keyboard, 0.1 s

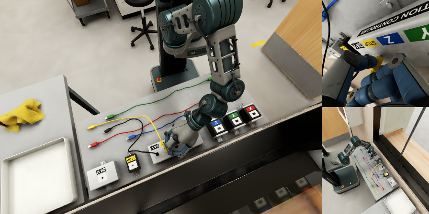R 7 646 79, -57 70 -43, 54 -7 -84, 7, tips 0 -8 156, -17 0 122, 0 18 157, 23 0 94. Base. Camera 717, -4 92 38, 100 4 0

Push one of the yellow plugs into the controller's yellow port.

> a1 f2 x7
